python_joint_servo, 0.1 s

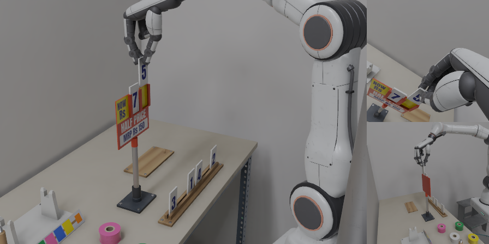R joints 10 0 83 1 71 -51, 635 -9 439, 6 3 -100, 95 29 7, 0, tips 22 56 177, 34 76 178, 9 76 178, -15 61 79, -31 59 72. Torso joints 509. Base. Camera -256 761 771, 63 -66 -41, -72 -69 1
arm.servo_j([0.173, 0.005, 1.448, 0.011, 1.248, -0.884])
arm.gripper.move(0.000)
arm.move_thumb(0.022, 0.056, 0.177)
arm.move_index(0.034, 0.076, 0.178)
arm.move_middle(0.009, 0.076, 0.178)
arm.move_ring(-0.015, 0.061, 0.079)
arm.move_little(-0.031, 0.059, 0.072)
torso.move(0.509)
base.move(0.000, 0.000, 0.000)

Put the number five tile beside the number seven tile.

arm.servo_j([0.172, 0.001, 1.469, 0.021, 1.227, -0.883])
arm.move_thumb(0.024, 0.072, 0.172)
arm.move_index(0.032, 0.070, 0.176)
arm.move_middle(0.008, 0.068, 0.174)
arm.move_ring(-0.014, 0.061, 0.079)
arm.move_little(-0.030, 0.059, 0.072)
